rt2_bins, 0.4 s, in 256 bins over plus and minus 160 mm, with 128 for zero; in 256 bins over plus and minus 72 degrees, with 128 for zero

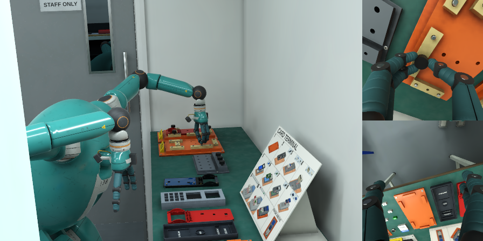R 326 -368 171, 0 1 -100, 0 100 1, 126, tips 0 -75 146, 12 74 147, -12 74 147. L 438 550 62, 3 -4 -100, -64 77 -5, 14, tips 0 16 146, 12 -16 147, -12 -14 146. Base. Camera 726 -1563 720, -17 95 -25, 98 17 -4

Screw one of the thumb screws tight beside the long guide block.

0 128 128 128 128 128 128 0 128 128 128 128 128 128 128 128 128 129 128 123 133 131 96 255 128 128 128 128 128 128 128 128 128 128 128 128
